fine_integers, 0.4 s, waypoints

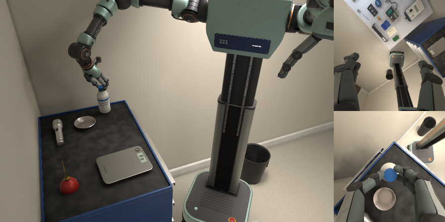R 298 -623 169, -43 2 -90, 1 100 2, 20, tips 0 -18 144, 12 17 146, -12 20 147. L 658 235 548, 0 0 -100, 0 -100 0, 126, tips 0 75 145, 12 -74 147, -12 -74 147. Camera 1272 130 808, -77 -32 -55, -38 92 1
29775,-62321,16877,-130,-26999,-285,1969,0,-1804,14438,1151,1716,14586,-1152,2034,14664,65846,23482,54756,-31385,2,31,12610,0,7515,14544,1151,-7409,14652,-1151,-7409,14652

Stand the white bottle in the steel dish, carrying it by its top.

33140,-62964,20257,3735,-26859,377,467,0,51,13603,1151,315,13986,-1152,234,13964,65874,23686,54710,-31399,-3,31,12610,0,7516,14544,1151,-7410,14652,-1152,-7410,14652
